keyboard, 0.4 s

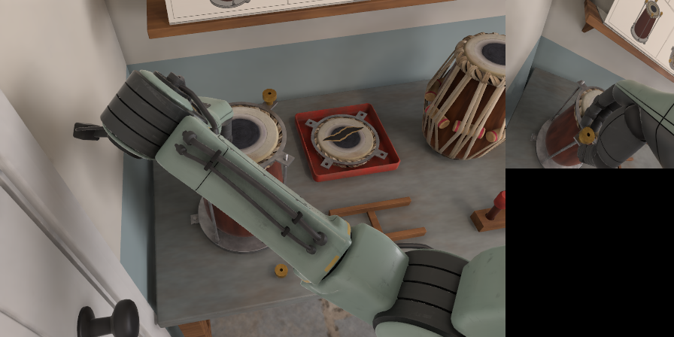R -100 506 406, 0 100 0, 24 0 97, 29, tips 16 31 148, 31 78 150, 9 80 149, -13 51 68. Base. Camera 795, -2 79 61, 100 3 0

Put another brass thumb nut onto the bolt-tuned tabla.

> d7 r25 s14 q1 thumb 1 0 0 index 0 1 0 ring 0 -1 6
